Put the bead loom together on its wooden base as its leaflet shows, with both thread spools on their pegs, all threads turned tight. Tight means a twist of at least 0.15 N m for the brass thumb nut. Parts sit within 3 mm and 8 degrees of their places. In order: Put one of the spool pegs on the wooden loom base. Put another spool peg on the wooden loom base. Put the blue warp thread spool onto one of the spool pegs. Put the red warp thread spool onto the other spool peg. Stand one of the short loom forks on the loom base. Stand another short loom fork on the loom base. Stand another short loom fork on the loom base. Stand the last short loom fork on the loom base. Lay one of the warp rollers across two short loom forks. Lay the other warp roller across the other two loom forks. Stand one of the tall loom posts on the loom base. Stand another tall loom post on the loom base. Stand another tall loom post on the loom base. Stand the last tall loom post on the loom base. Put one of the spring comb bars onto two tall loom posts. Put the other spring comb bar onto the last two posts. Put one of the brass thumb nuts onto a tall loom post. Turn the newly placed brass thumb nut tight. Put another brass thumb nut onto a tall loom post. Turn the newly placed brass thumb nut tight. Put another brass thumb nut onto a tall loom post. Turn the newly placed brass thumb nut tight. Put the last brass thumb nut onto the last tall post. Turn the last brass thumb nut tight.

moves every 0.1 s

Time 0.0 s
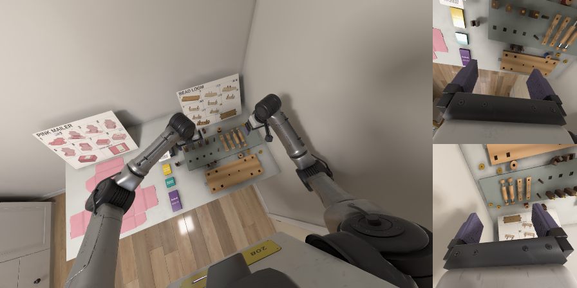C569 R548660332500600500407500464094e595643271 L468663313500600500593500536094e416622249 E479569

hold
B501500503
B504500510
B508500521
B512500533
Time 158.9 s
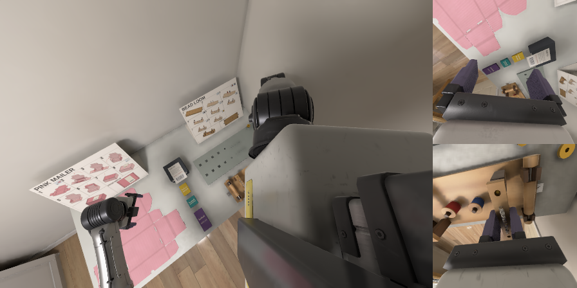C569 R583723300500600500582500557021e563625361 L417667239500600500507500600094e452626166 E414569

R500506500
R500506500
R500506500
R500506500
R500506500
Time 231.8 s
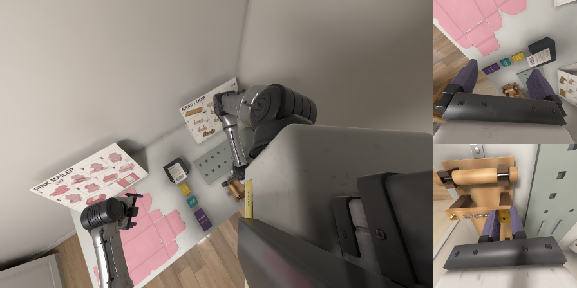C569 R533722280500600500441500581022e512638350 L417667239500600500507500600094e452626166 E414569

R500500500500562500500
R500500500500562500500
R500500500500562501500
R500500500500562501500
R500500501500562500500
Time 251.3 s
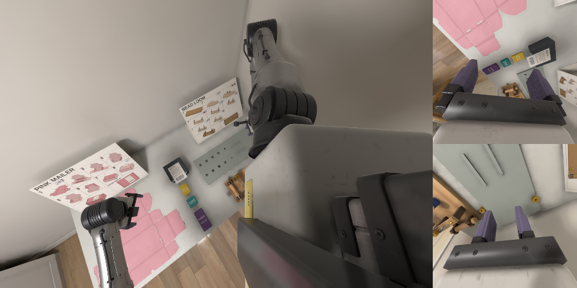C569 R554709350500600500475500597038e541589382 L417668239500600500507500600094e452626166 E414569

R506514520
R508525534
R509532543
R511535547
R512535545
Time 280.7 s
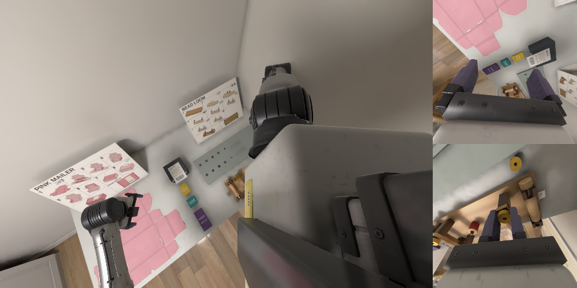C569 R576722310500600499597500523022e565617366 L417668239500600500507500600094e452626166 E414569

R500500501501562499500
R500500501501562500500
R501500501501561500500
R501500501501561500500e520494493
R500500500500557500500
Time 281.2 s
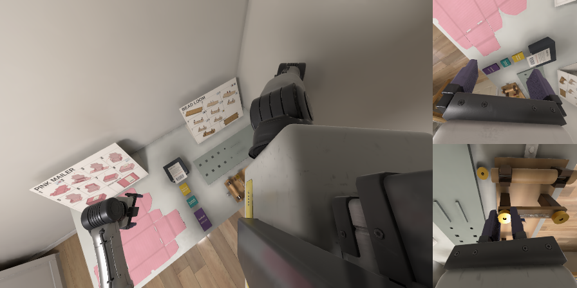C569 R576722310500600500565500424022e576613363 L417668239500600500507500600094e452626166 E414569

R500500500500537500500
R500500500500515500500
hold
hold
R500500500501500500511
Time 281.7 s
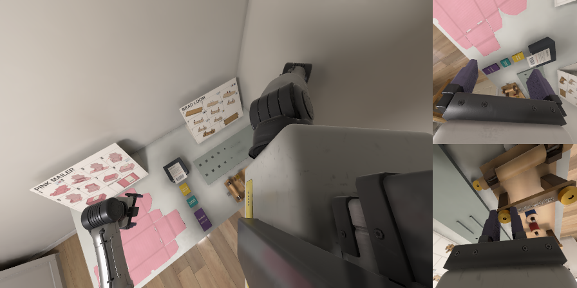C569 R576722310500600500537500407022e579612362 L417668239500600500507500600094e452626166 E414569

hold
hold
hold
R500500500500496500500
R500500500500475500500
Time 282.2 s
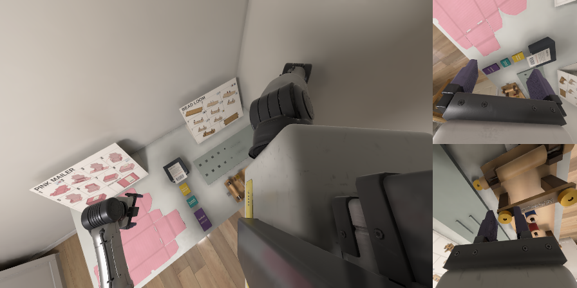C569 R576722310500600500541500409033e579612361 L417668239500600500507500600094e452626166 E414569

R500500500500453500500
R500500500500441500500
R500500500500439500500
R500500500500439499500
R500499501500439499500
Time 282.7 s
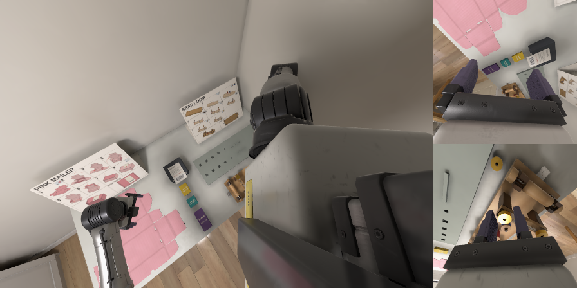C569 R576722310500600500599500489033e569615365 L417668239500600500507500600094e452626166 E414569

R500499500500439500500
R500500500500439500500
R500500500500439500500e479508503
R500500500500438500500
R500500500500438500500
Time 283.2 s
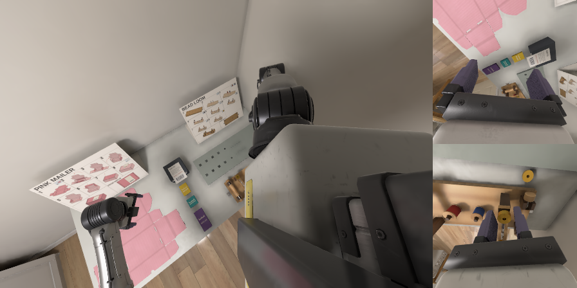C569 R576722310500600500555500583033e559619367 L417667239500600500507500600094e452626166 E414569

R500500499500439499500
R500500500500439500500
R500500500500439500500
R500500500500439500500
R499500500500439500500
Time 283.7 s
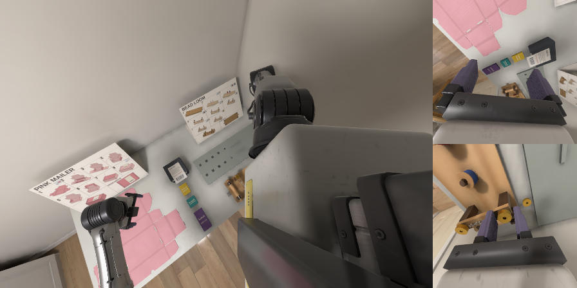C569 R576722310500600500452500588033e551622367 L417667239500600500507500600094e452626166 E414569

R500500500500438500500e479508498
R501500500500442500467
R499501500500463500500
R500500500500485499500
hold
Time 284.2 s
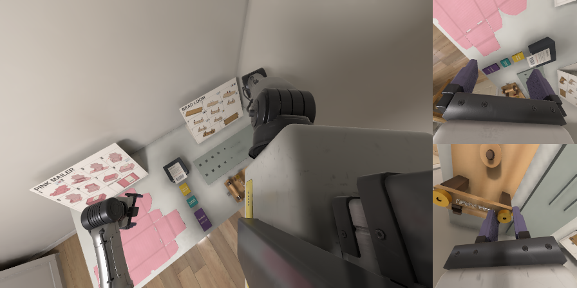C569 R576722310500600500408500539025e544625366 L417668239500600500507500600094e452626166 E414569

hold
hold
R500500500500504500500
R500500500500524500500
R500500500500547500500
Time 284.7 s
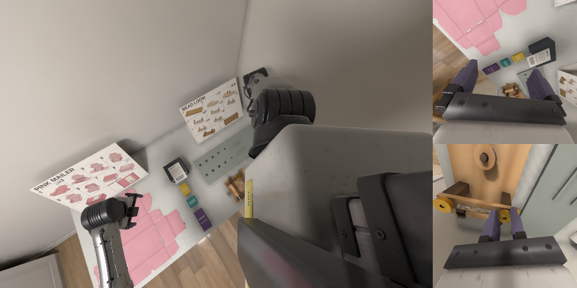C569 R576722310500600500419500559022e545624366 L417667239500600500507500600094e452626166 E414569

R500500500500559500500
R500500500500561500500
R500500500501561500500
R500500500501562500500
R500500501500561500500
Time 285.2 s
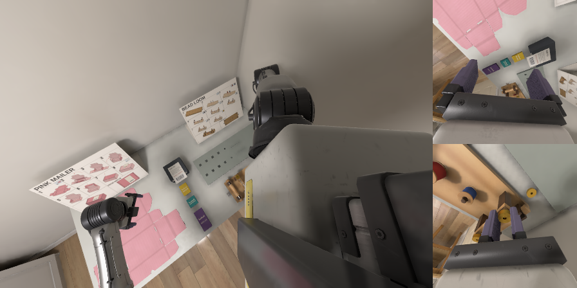C569 R576722310500600500515500599022e555620367 L417667239500600500507500600094e452626166 E414569

R500500501500561500500e514495499
R500500501501561500500
R500500501501562499500
R500500501501562500500
R500500501501562500500
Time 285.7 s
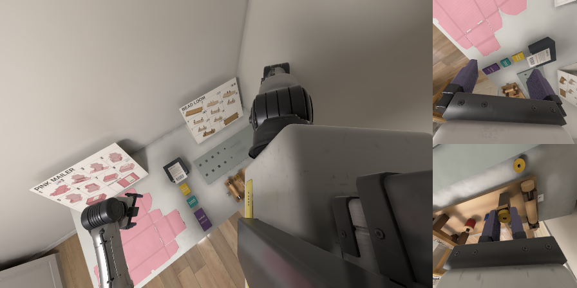C569 R576722310500600500594501533022e563617366 L417668239500600500507500600094e452626166 E414569

R501500501501561499500
R501500501500561499500
R501500501500561500500
R501500501500561500500
R501501500500561499500e519495493
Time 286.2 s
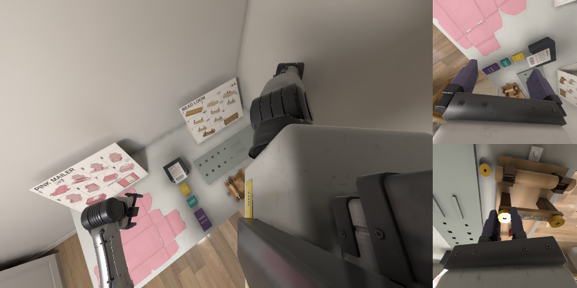C569 R576722310499600499573500432022e574613364 L417668239500600500507500600094e452626166 E414569

R501501500500558499500
R501500500500538499500
hold
hold
hold
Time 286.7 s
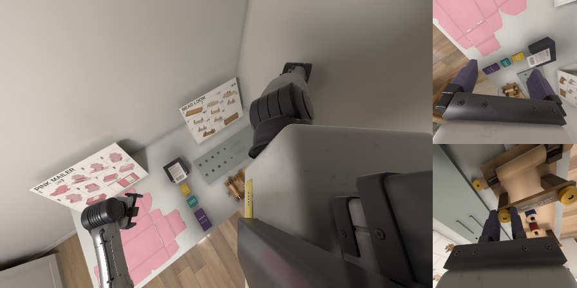C569 R576722310500600500537500407022e579612362 L417668239500600500507500600094e452626166 E414569

R500500500501500500511
hold
hold
hold
hold
hold
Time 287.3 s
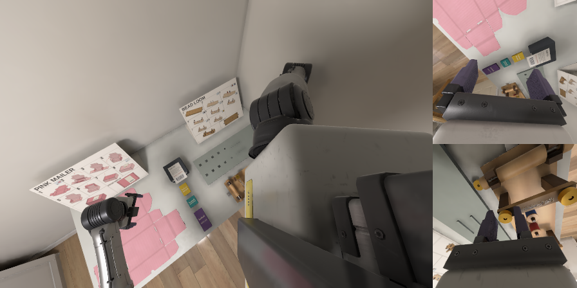C569 R576722310500600500537501407033e579612362 L417668239500600500507500600094e452626166 E414569

R500500500500488500500
R500500500500468500500
R500500500500452500500
R500500500500445499500
R500500500500445499500
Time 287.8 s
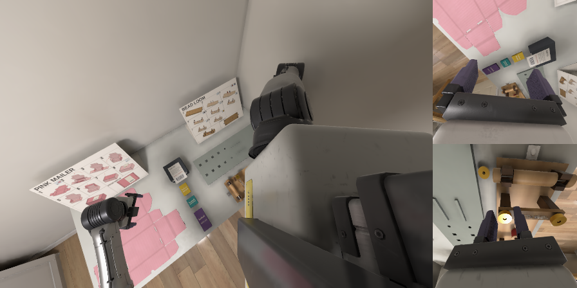C569 R576722310500600500582500443033e573614364 L417668239500600500507500600094e452626166 E414569

R499500500500445500500
R500500500500445500500
R500500500500445500500
R500500500500445500500e480507504
R500500500500445500500
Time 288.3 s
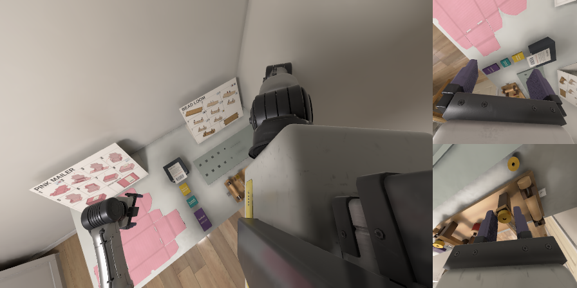C569 R576722310500600500593500536033e564617366 L417668239500600500507500600094e452626166 E414569

R500500500500445500500
R501500500500445499500
R500500500500445499500
R499500500500445500500
R500500500500445500500
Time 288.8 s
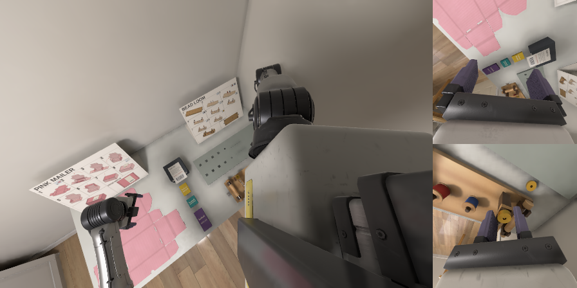C569 R576722310500600500521500598033e556620367 L417667239500600500507500600094e452626166 E414569

R501500500500445500500
R500500500500456500467
R500500500500477500500
R500500500
hold
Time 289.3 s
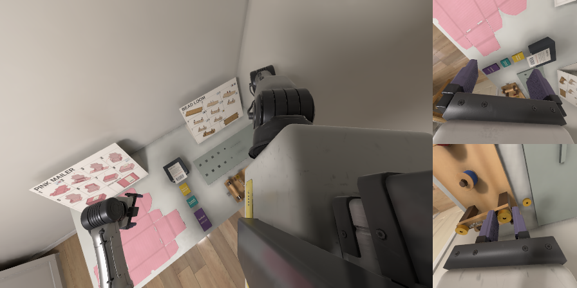C569 R576722310500600500463500593024e551622367 L417667239500600500507500600094e452626166 E414569

hold
hold
R500500500500513500500
R500500500500535500500
R500500500500551500500
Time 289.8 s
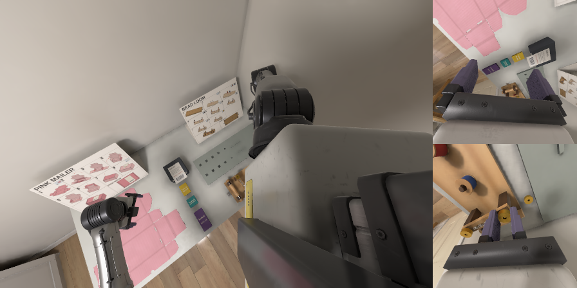C569 R576722310500600500483500599022e553621367 L417667239500600500507500600094e452626166 E414569

R500500500500557500500e513494500
R500500500500558500500
R500500500500559500500
R500500501500558500500
R500500501500559500500
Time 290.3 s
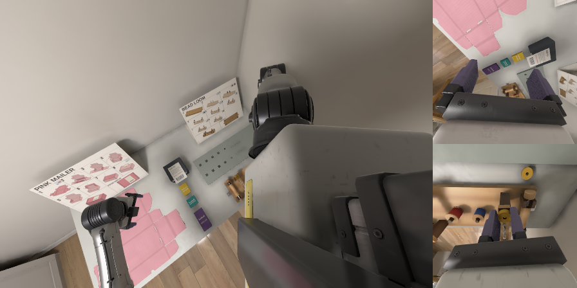C569 R576722310500600500576500565022e561618366 L417668239500600500507500600094e452626166 E414569

R500500501500553500500
R500500501500543500500
R500500501501533500500
R500500501501526500500
R500500501500520500500
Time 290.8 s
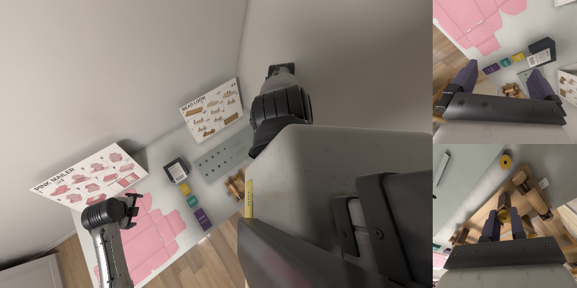C569 R576722310500600500600500500022e567616365 L417668239500600500507500600094e452626166 E414569

R500500501500515500500
R500500500500510500500e499501500
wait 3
R500500500500501500510
hold
hold
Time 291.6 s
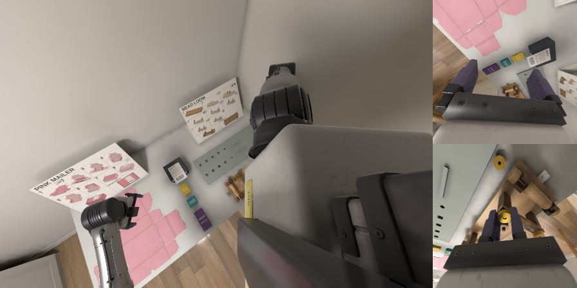C569 R576722310500600500599500486022e568616365 L417668239500600500507500600094e452626166 E414569

hold
hold
hold
hold
R500500500500501500500
R500495501500500500500
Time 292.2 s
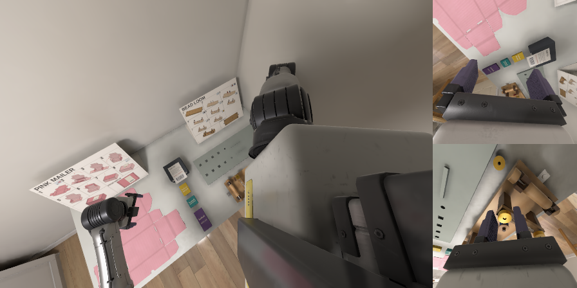C569 R576722310500600500599500486032e568616365 L417668239500600500507500600094e452626166 E414569

R500485503500497500500
R502481511500487500506
R504485522500472500500
R506498531500461500500
R507512535500456500500
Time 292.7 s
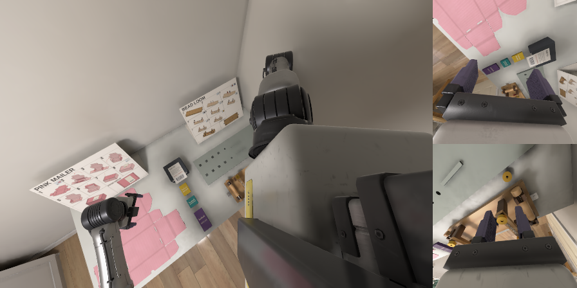C569 R578717320500600500596500527038e563609371 L417668239500600500507500600094e452626166 E414569

R507529530500461500500
R504544519500474500500
R502548508500488500500
R500541502
R500527501
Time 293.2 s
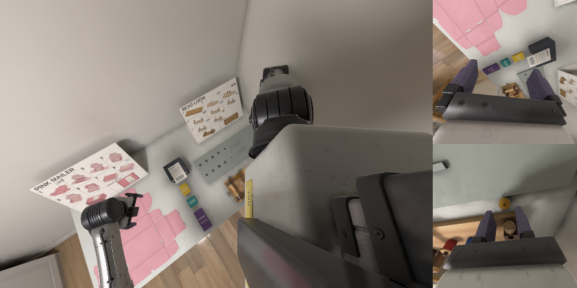C569 R579737327500600500582500557038e563619365 L417668239500600500507500600094e452626166 E414569

R500516500
R500509500
R500506500
R500504501
R500502501
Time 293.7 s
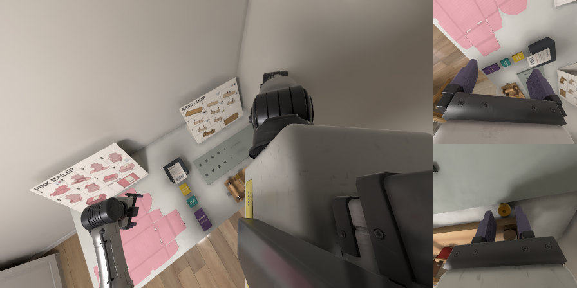C569 R580741327500600500582500557038e563623362 L417668239500600500507500600094e452626166 E414569

R500501500
hold
hold
hold
R500505499
R500510499500499500500
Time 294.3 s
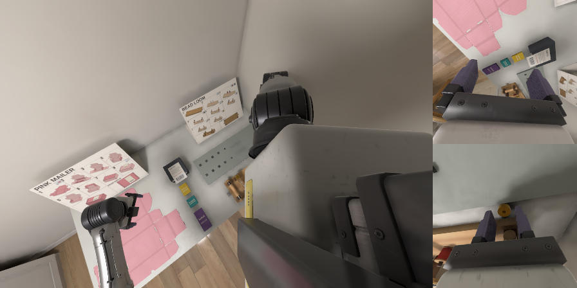C569 R580742327500600500582500557038e563623362 L417668239500600500507500600094e452626166 E414569

R499510499
R500507500
R500504501
R500503499
hold
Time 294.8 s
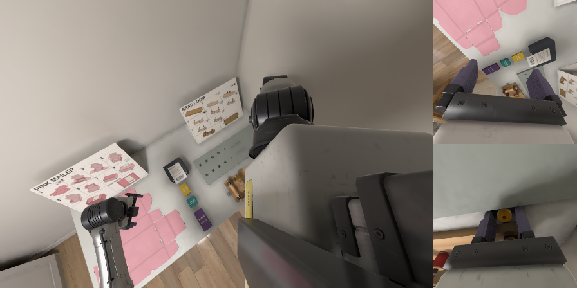C569 R579745327500600500582500557038e564626360 L417668239500600500507500600094e452626166 E414569

hold
hold
R500500501500500500462
hold
R500501500
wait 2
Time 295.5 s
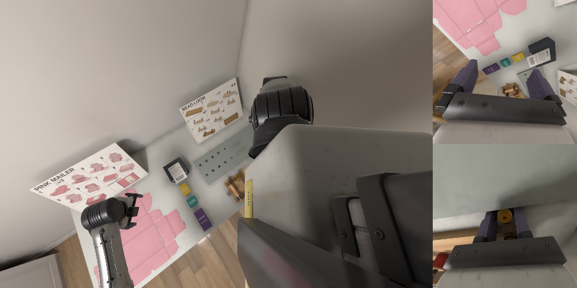C569 R579746327500600500582500557030e564626359 L417668239500600500507500600094e452626166 E414569

hold
hold
hold
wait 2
R501488500
R501475500
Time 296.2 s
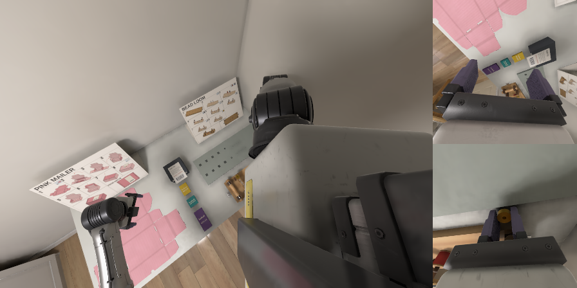C569 R580743327500600500582500557024e564625360 L417668239500600500507500600094e452626166 E414569

R501458501
R499448499
R495442491500497500500
R490443480500493500500
R483456463500488500500
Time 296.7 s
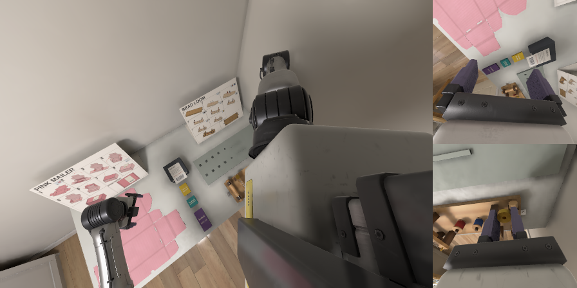C569 R577716322500600500578499562024e560609372 L417668239500600500507500600094e452626166 E414569

R477471450500484500500e493511497
R473486440499481500500e494529487
R471493438499480500500
R472496438500479500500
R472497438500479501500
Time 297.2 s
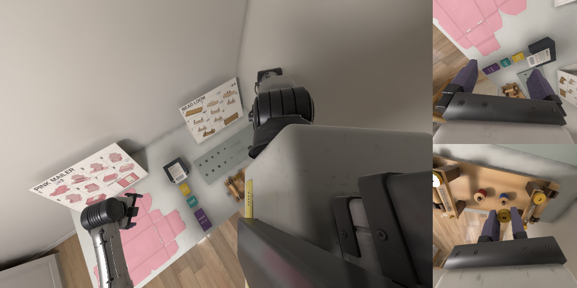C569 R562706293500600500552500586024e556618366 L416664240500600500507500600094e451622166 E414569

R471497438500480501500
R471497440500480500500
R472499441500480500500
R475504446500482500500
R483515463500488500500
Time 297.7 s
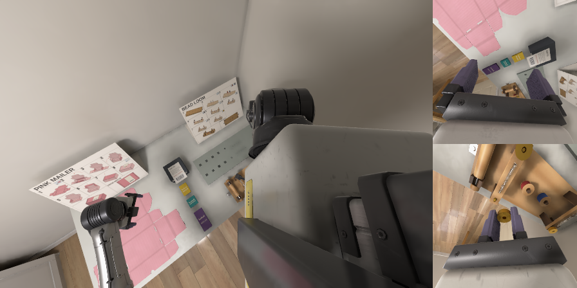C569 R548706264500600500521500598024e550641345 L416664240500600500507500600094e451622166 E414569

R491523481500494500500
R498521495499498500500
R500513499
R500507500
R500505500
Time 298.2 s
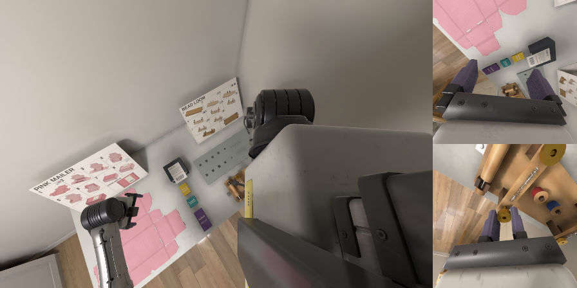C569 R547714261500600500517500598024e547645340 L416664240500600500507500600094e451622166 E414569

R500503500
R500502500
hold
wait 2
R500501500
R500504500
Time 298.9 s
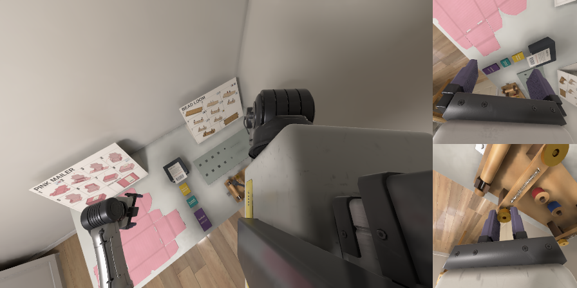C569 R547715261500600500518500598024e547646339 L416664240500600500507500600094e451622166 E414569

R500506500
R500506500
R500505500
R500505500
hold
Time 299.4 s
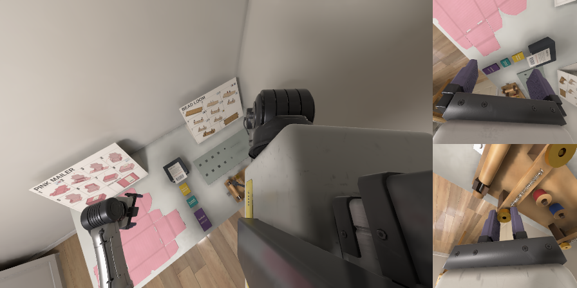C569 R547718261500600500518500598024e547646338 L416664240500600500507500600094e451622166 E414569

hold
R500501500500523500500
R499501499500546500500
R499501498501558500500
R498501499501559499500
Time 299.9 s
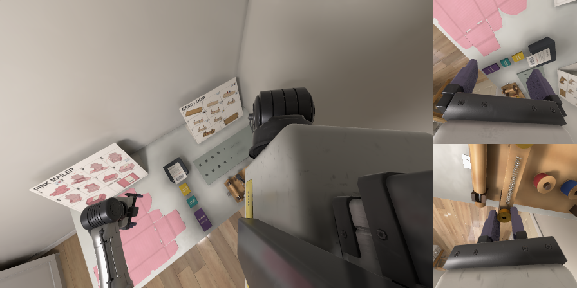C569 R547718260500600500563500577024e556645337 L416664240500600500507500600094e451622166 E414569

R498501499500559500500
R498501500500560500500
R498501500500560500500
R498501500500559500500
R498501501500559500500e534490479
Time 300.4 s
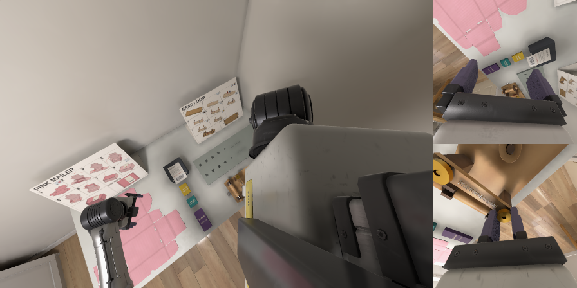C569 R546718260500600500599500484024e576641329 L416664240500600500507500600094e451622166 E414569

R498501501500559500500
R499501502500560500500
R499501502500559500500
R499501502500559500500
R500501502500559500500
